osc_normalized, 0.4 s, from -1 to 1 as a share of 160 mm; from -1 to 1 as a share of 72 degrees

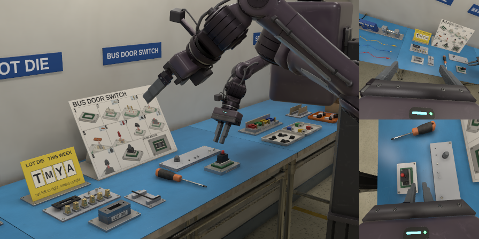R 397 -212 993, 12 48 -87, 97 -24 0, 17. L 256 462 1328, 73 -22 -64, -16 -97 16, 110. Base. Camera -199 1287 1510, 44 -86 -26, -89 -46 0

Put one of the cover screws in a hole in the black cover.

[0.193, -0.268, -0.089, -0.202, 0.044, 0.000, 0.69, 0.000, 0.000, 0.000, 0.000, 0.000, 0.000, -1.00, 0.000, 0.000, 0.000]
